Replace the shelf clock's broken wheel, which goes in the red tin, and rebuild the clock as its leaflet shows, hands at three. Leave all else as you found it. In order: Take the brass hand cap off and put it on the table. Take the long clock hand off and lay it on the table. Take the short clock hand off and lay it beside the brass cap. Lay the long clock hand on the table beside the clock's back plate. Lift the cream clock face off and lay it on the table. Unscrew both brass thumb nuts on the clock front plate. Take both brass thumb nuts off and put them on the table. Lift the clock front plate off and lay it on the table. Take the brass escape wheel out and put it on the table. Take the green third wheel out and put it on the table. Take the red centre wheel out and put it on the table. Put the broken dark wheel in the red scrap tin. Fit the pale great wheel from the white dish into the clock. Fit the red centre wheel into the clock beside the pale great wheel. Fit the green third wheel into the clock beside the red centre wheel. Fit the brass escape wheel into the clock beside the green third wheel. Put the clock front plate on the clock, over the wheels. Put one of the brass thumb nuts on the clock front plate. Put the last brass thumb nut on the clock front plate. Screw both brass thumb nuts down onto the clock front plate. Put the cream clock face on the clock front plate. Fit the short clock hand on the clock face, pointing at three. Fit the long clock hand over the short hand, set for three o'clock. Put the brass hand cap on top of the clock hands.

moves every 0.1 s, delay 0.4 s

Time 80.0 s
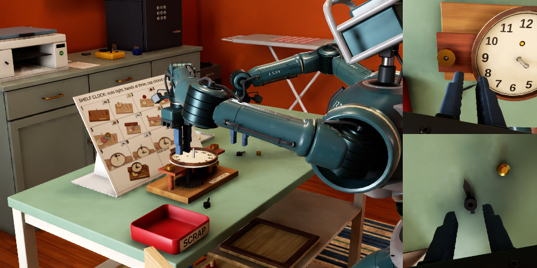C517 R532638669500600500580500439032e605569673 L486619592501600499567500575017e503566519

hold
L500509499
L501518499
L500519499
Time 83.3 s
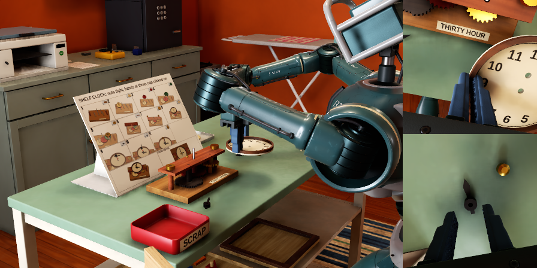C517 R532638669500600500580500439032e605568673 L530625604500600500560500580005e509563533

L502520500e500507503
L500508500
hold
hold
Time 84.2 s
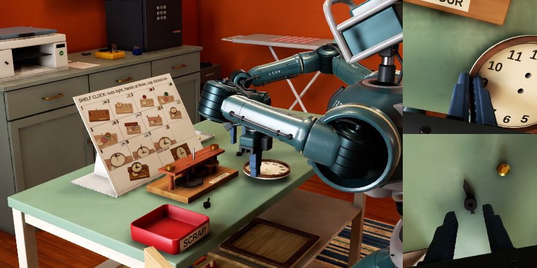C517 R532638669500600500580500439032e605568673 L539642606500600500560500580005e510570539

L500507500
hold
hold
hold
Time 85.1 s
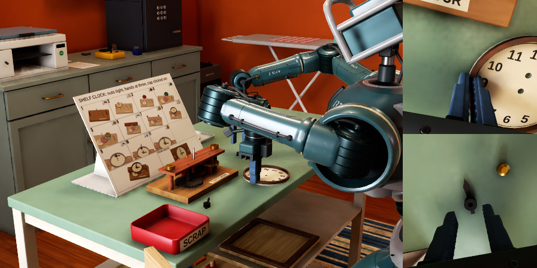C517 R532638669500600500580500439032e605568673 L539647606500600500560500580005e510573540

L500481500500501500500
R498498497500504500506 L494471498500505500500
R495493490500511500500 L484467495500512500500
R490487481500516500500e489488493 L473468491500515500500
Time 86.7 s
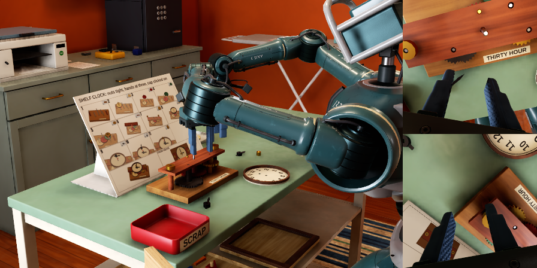C517 R512618633500600500529500404038e582555655 L495618591500600500592499540040e502566516

R500500500 L493504498500506501500
L499501500
hold
hold
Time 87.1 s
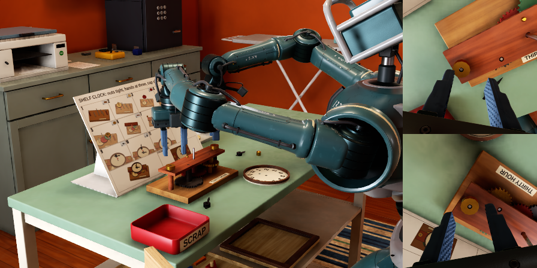C517 R510619628500600500515500401038e579555653 L479620586500600500599500516040e501569514

R500510500 L500510500
R500520500e498505501 L500520500e498506499
R500521501 L500522500
R500515500 L501515500
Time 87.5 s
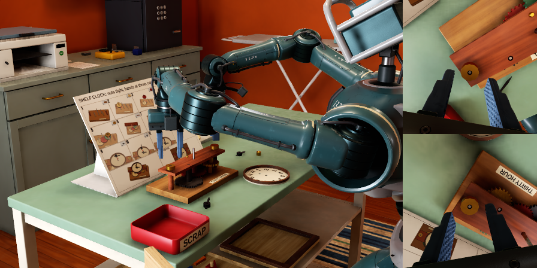C517 R510620628500600500515500401038e580555653 L479620586500600500599500515040e501569514

R501509500 L500508500
L500503500
R500500500
hold
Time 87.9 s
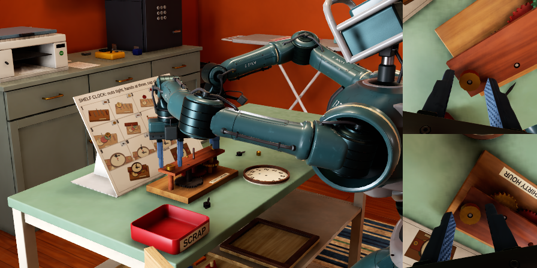C517 R510628629501600500515500401038e578557653 L479628586500600500599500515040e500572514

R500499500500500500461 L500500500500500500461
hold
R500500500
hold
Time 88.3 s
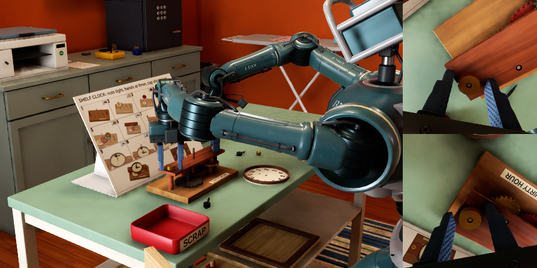C517 R510628629500600500515500401038e578558654 L479628586500600500599500515040e500573514

hold
hold
R500500500500497500500 L500500500500497500500
R500500500500478501500 L500500500500480500500
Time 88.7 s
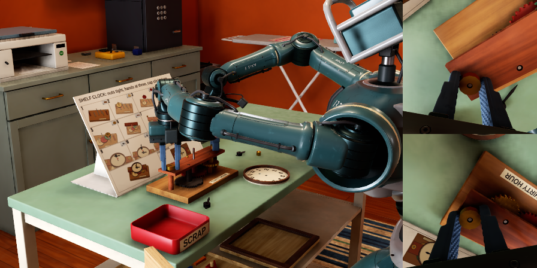C517 R510628629500600500515500401024e578558654 L479628586500600500599500515025e500573513

R499500500500458501500 L500500500500461500500
R499500500500450500500 L500500500500453500500e501496501
R500500499500449500500 L500500500500452500500
R500500499500448500500e500505502 L500500500500452500500e501494500
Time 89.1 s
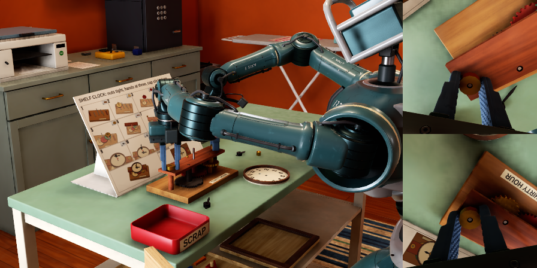C517 R510628629500600500537500407024e579558654 L479628586500600500594500535025e500573514

R500500499500448500500 L500500500500452500500
R500500499500448500500 L500500500500451500500
R500500499500448500500 L500500500500451501500e501496500
R500500499499448500500 L500499500500452501500
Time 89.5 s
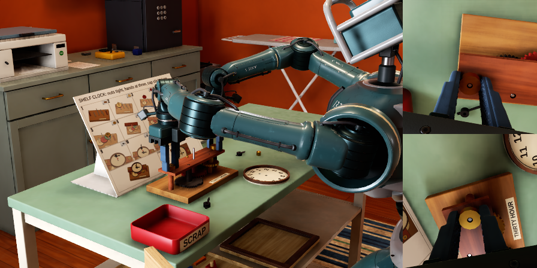C517 R510628629500600500592500460024e579562656 L479628586500600500546500589025e500571514

R500500499499449500500 L500499500500452500500e502493501
R500500499500449500500 L500499500500451500500
R500500499500448500500e500504501 L500499500500451500500
R500500499500448500500 L500499500500452501500
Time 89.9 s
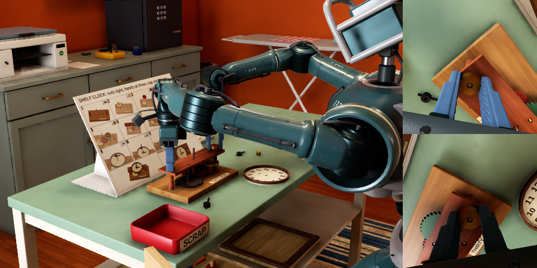C517 R510628629500600500593500537024e579565657 L479628586500600500474500597025e501569514

R500500499500448500500 L500499500500452501500e502493501
R500500499500448500500 L500499500500451500500
R500500499500452500500 L500499500500455500500
R500500499500470500500 L500499500500472501500
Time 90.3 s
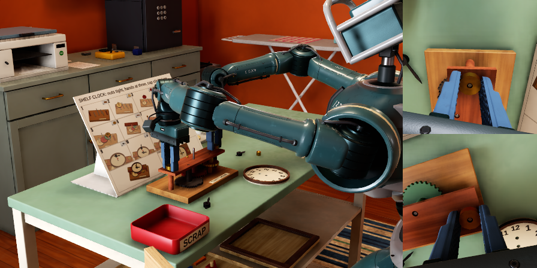C517 R510628629500600500549500587024e578568658 L479628586500600500421500562025e501567514

hold
hold
hold
R500500499500500500510 L500499500500500500510
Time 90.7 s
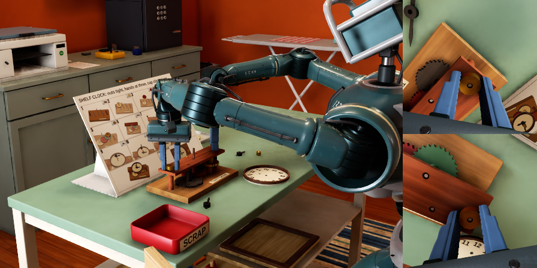C517 R510628629500600500486500599024e578570658 L479628586500600500400500505025e502565514

R500500499500500500508 L500499500500500500508
hold
hold
R500500501500513500500 L500501500500512501500
R500500501500535500500e501494499 L500501500500534500500e500501500
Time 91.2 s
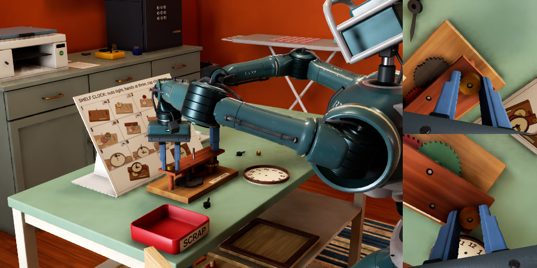C517 R510628628500600500484500599030e578570658 L479628586501600500400501504031e502565514

R500500501500549500500 L500500500500549500500
R500500500500553500500 L500500500500553500500
R500500500500554500500 L500501500500554500500
R500500500500554500500e501492498 L500501500500554500500e499504500
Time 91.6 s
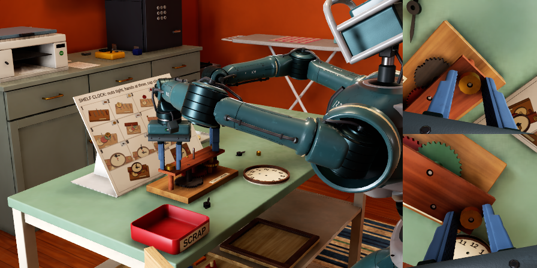C517 R510628629500600500509500600032e578569658 L479628586500600500404500528033e502566514

R501500500500554500500 L500500500500554500500
R500499500500554500500 L500499500499554500500
R500500500500554500500 L500500500499554500500e499504500
R500501500500554500500 L500501500500554500500
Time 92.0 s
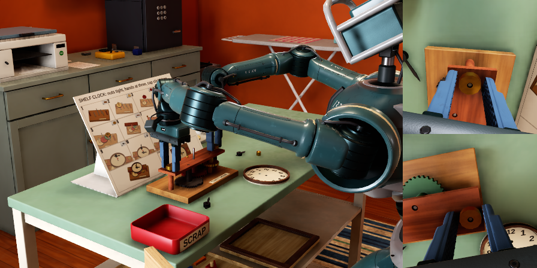C517 R510628629500600500572500570032e578566657 L479628586500600500446500584033e501568514

R500500500500554500500 L500500500500554499500
R500500500500554500500e501490496 L500500500500554499500e500503500
R500500500500554500500 L500500500500554500500
R500499500500554500500 L500500500500554501500
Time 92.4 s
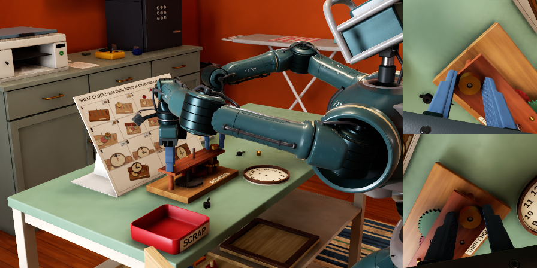C517 R510628629500600500599500484032e578564656 L479628586500600500535500594033e500570514

R500500500500554500500 L500500500500554500500e499504500
R500500500500554500500 L500500500500554500500
R501500500500553500500 L500500500500554500500
R500500500501553500500e500489494 L500500500500554500500e500502501
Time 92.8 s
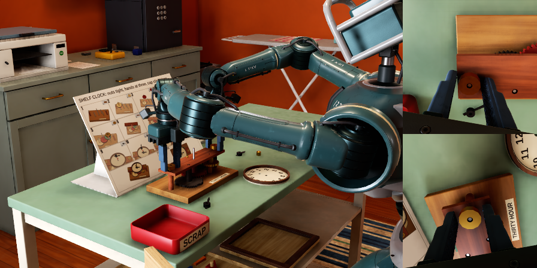C517 R510628629500600500564500423032e578560655 L479628586500600500588500548033e500573513

R500500500501554500500 L500500500499553500500
R500500500500554500500 L500500500500554500500
R500500500500554500500 L500501500500554500500e500501498
R500500500500554500500 L500500499500554500500
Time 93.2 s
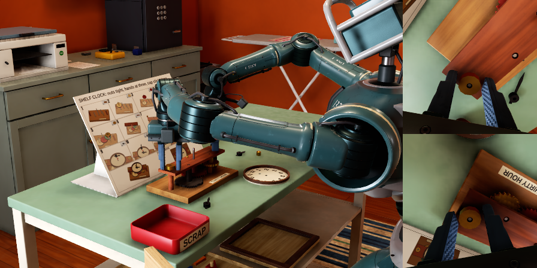C517 R510628629500600500478500403032e578556653 L479628586500600500591500458033e500574513

R500499500500554500500e500496497 L500499500500554500500
R500500500500554500500e500500500 L500500500500554500500
R500501501500554500500e500501501 L500501500500554500500
R500500500500554500500 L500500500500554500500
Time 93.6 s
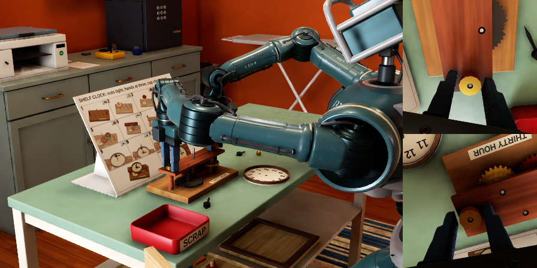C517 R510628628500600500419500442032e578552650 L479628586500600500541500409033e499575513

R500500500500554500500 L500500500500554500500
R500500500500554500500 L500500500500554500500e500500500
R500500501500542499500 L500500500500541500500
R500499500500520499500 L500499501500520500500
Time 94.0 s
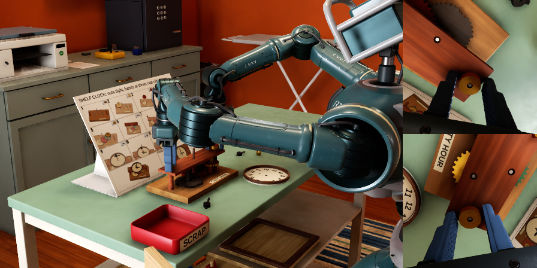C517 R510628629500600500402500520032e578552650 L479628586500600500461500408033e499577513

hold
hold
R501501500500499500467 L500501500500499500467
hold
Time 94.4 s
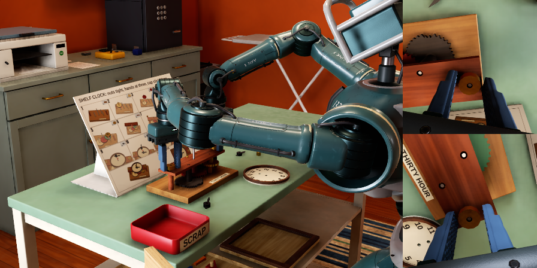C517 R510628629500600500437500577032e578549647 L479628586500600500412500452033e499577513

R500500500 L500500500
hold
hold
hold
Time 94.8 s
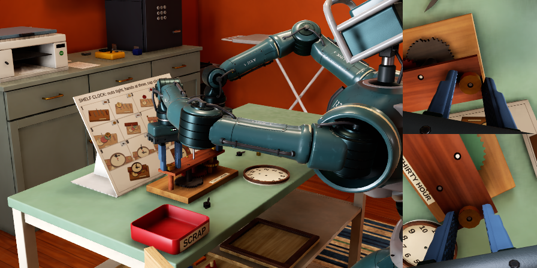C517 R510628628500600500437500578028e578548647 L479628586500600500411500454028e499577513

R500500500500488500500 L501500500500488500500
R500500500500466500500 L501499500500466500500
R500500500500451500500 L501499500500451500500e500498501
R500500500500446500500 L501499500500446500500
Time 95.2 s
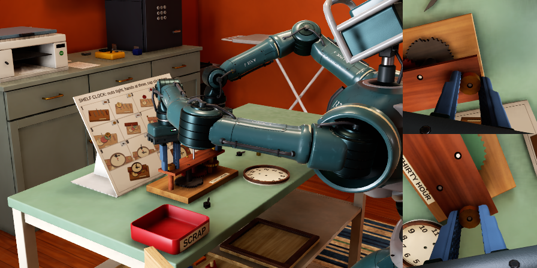C517 R510628628500600500435500576023e578548647 L479628586500600500413500451024e499577513

R500500499499445500500 L501499500500445500500e501495499
R500500499499446500500 L500499500500446500500
R500499499499446500500 L500499500500446500500
R500499499499445500500 L500499500500445500500e501495499
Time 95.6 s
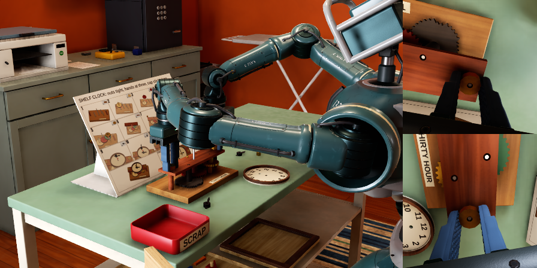C517 R510628629500600501403500524023e578552650 L479628586500600500457500410024e499577513

R500499499500445500500 L500499500500445500500
R500499499500446501500e501506504 L500499500500446501500
R501499499499446500500 L500499500500446501500
R501499499499445500500 L500499501500445500500
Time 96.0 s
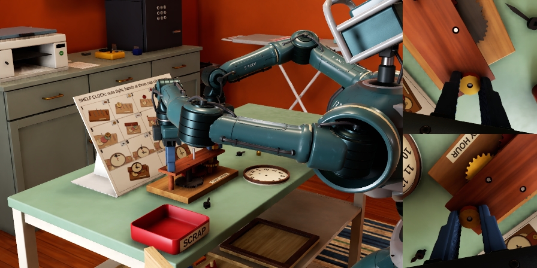C517 R510628629501600500417501444023e578557653 L479628586500600500538500408024e499575513

R500499500499445500500 L500499500500445500500e501494500
R500499500499446500500 L500499500500446500500
R500499500500446500500 L500499500500446500500
R500499500500446500500e500505502 L500499500500446501500e501496500
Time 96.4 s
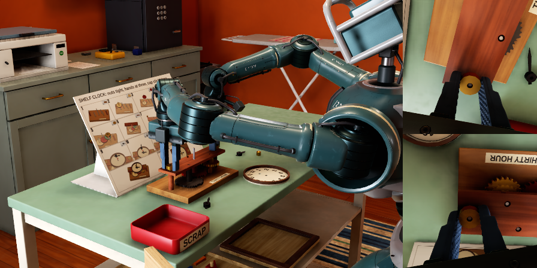C517 R510628629500600501485501401023e579561655 L479628586500600500594500466024e500574513

R500499500499446500500 L500499500500445501500
R500499500499446500500 L500499500500445500500e501494501
R500499500500445500500 L500499500500446500500
R500499500500445500500 L500499499500446500500
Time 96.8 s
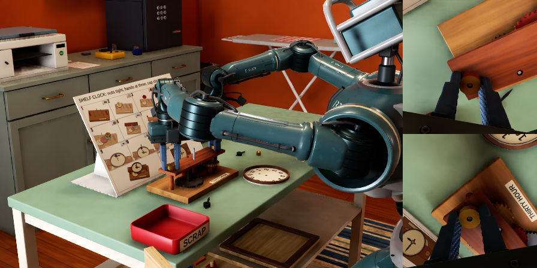C517 R510628628500600500562500422023e578564656 L479628586500600500589500545024e500572513

R500499500500446500500 L500499499500446500500e501495501
R500499500500446500500 L500499500500445500500
R500499500500445500500e500503501 L500499500500445500500
R500499499500446500500 L500499500499446500500
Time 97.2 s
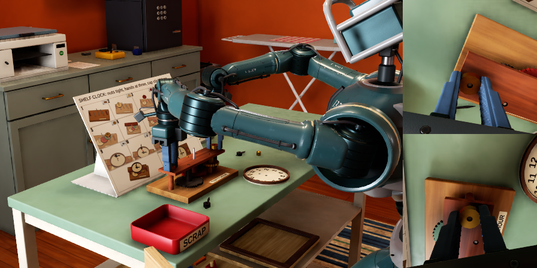C517 R510628629500600500600500494023e578567658 L479628586500600500527500596024e500571514

R500499499500446500500 L500499499499446500500e502494502
R500499499500445500500 L500499500500446500500
R500499499500445500500 L500499500500446500500e503491501
R500499499500446500500 L500499500500445501500
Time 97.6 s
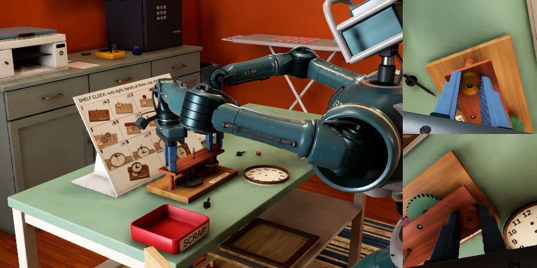C517 R510628629500600500565500576023e578569658 L479628586500600500438500579024e501568514

R500499499500458500500 L500499500500458501500
R500499499500479500500 L500499500500480500500
hold
hold
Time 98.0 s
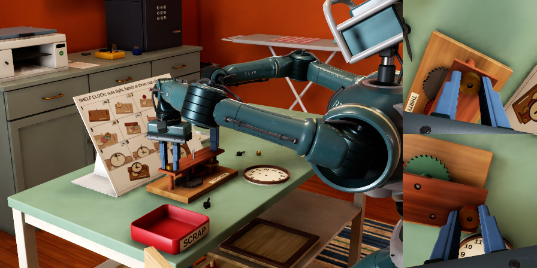C517 R510628629500600500491500600023e578572659 L479628586500600500401500510024e502565515

hold
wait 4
R500499498499500500510 L500499499500500500510
hold
hold
